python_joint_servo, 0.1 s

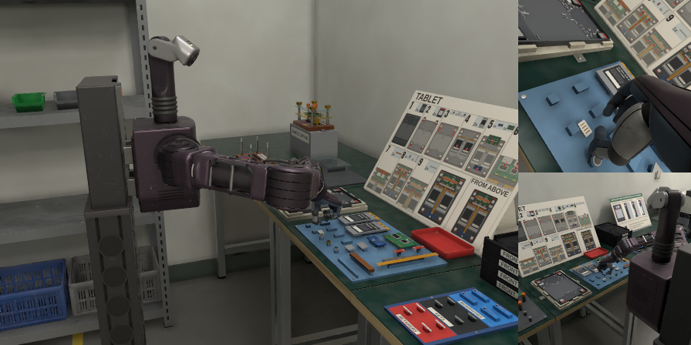R joints 92 57 -103 128 54 -53 59, 449 -107 32, -1 7 -100, 89 45 2, 8, tips 14 25 90, 15 54 92, 5 37 62, -9 34 55, -18 32 50. Torso joints 527. Base. Camera -13 -1329 565, 22 93 -28, 97 -23 -2
arm.servo_j([1.605, 0.996, -1.797, 2.240, 0.935, -0.932, 1.023])
arm.gripper.move(0.008)
arm.move_thumb(0.014, 0.025, 0.090)
arm.move_index(0.015, 0.054, 0.092)
arm.move_middle(0.005, 0.037, 0.062)
arm.move_ring(-0.009, 0.034, 0.055)
arm.move_little(-0.018, 0.032, 0.050)
torso.move(0.527)
base.move(0.000, 0.000, 0.000)

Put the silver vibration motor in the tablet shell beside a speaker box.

arm.servo_j([1.612, 1.100, -1.825, 2.255, 1.002, -0.877, 0.862])
arm.move_thumb(0.015, 0.024, 0.090)
arm.move_index(0.015, 0.053, 0.092)
